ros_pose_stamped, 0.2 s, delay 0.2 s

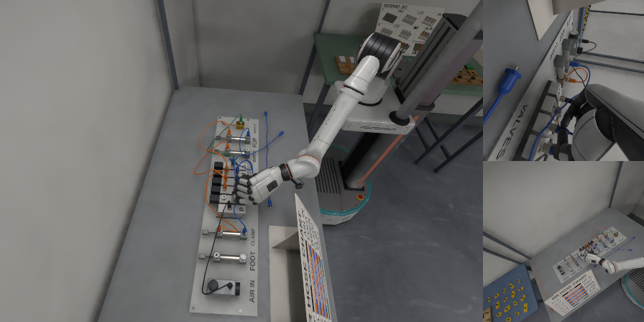R 666 521 76, 80 -36 -48, 42 91 3, 0, tips 24 50 155, 26 78 158, 9 64 89, -15 62 79, -31 60 72. Base. Camera 667 1007 903, -2 -60 -80, -100 -4 6
pose: {position: {x: 0.6656, y: 0.5213, z: 0.0762}, orientation: {x: 0.193, y: 0.837, z: -0.098, w: 0.502}}
gripper: {position: 0.0000}
thumb: {thumb_x: 0.0236, thumb_y: 0.0497, thumb_z: 0.1550}
index: {index_x: 0.0260, index_y: 0.0776, index_z: 0.1583}
middle: {middle_x: 0.0094, middle_y: 0.0641, middle_z: 0.0888}
ring: {ring_x: -0.0147, ring_y: 0.0616, ring_z: 0.0792}
little: {little_x: -0.0313, little_y: 0.0595, little_z: 0.0722}
base: {forward: 0.0000, left: 0.0000, turn_left: 0.000}

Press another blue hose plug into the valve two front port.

pose: {position: {x: 0.6432, y: 0.5318, z: 0.1018}, orientation: {x: 0.194, y: 0.837, z: -0.097, w: 0.503}}
gripper: {position: 0.0096}
thumb: {thumb_x: 0.0238, thumb_y: 0.0413, thumb_z: 0.1550}
index: {index_x: 0.0247, index_y: 0.0892, index_z: 0.1572}
middle: {middle_x: 0.0094, middle_y: 0.0621, middle_z: 0.0948}
ring: {ring_x: -0.0147, ring_y: 0.0596, ring_z: 0.0842}
little: {little_x: -0.0303, little_y: 0.0565, little_z: 0.0752}
base: {forward: 0.0001, left: 0.0001, turn_left: 0.000}
